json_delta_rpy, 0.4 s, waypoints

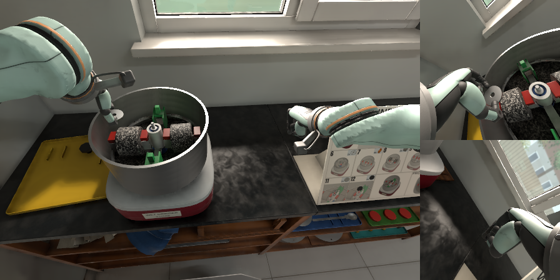R 491 -267 198, 23 -13 -96, 97 16 21, 0, tips 18 36 68, 15 37 103, 5 36 63. L 490 181 282, 2 -7 -100, -93 -37 0, 20, tips 13 -16 91, 14 -61 92, 5 -38 53. Base. Camera 157 -8 561, 65 -7 -75, -8 -100 1

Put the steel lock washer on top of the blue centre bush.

{"right": {"position": {"x": -0.2, "y": -0.3, "z": -0.1}, "rotation": {"roll": 0.1, "pitch": 0.0, "yaw": 0.0}, "thumb": {"thumb_x": 0.0, "thumb_y": 0.6, "thumb_z": -0.3}, "index": {"index_x": -0.4, "index_y": 1.9, "index_z": 0.3}, "middle": {"middle_x": 0.0, "middle_y": 0.0, "middle_z": -0.1}}, "left": {"position": {"x": 7.4, "y": -65.4, "z": -13.0}, "rotation": {"roll": -1.1, "pitch": -0.1, "yaw": -6.1}, "grip": 0.06, "thumb": {"thumb_x": 0.2, "thumb_y": -12.0, "thumb_z": -4.1}, "index": {"index_x": 2.0, "index_y": 12.0, "index_z": -5.0}, "middle": {"middle_x": 0.0, "middle_y": 0.0, "middle_z": 0.8}}, "base": {"forward": 0.1, "left": -0.1, "turn_left": 0.0}}
